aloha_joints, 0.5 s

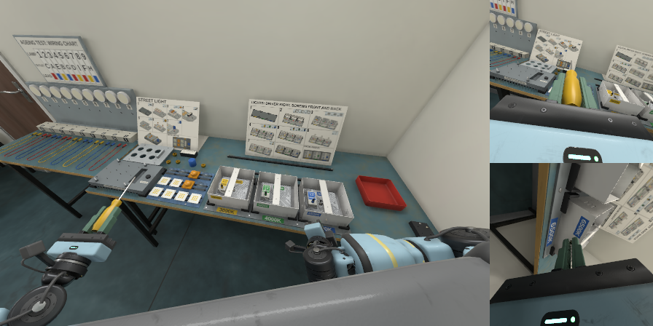R joints 52 53 -97 128 -14 -107 -13, 358 -316 78, 71 -50 -50, 69 32 66, 5. L joints 74 82 -114 130 -64 -59 -50, 417 336 221, 98 -17 0, -17 -98 0, 26. Torso joints 506. Base. Head -8 42. Camera 111 -12 638, 74 -10 -67, -14 -99 0
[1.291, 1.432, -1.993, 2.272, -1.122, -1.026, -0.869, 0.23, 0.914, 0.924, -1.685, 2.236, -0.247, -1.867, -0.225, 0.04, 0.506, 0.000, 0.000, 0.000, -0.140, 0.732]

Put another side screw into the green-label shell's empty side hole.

[1.290, 1.432, -1.994, 2.271, -1.123, -1.027, -0.868, 0.00, 0.908, 0.631, -1.817, 1.947, -0.620, -1.895, -0.494, 0.00, 0.506, 0.000, 0.000, 0.000, -0.141, 0.730]
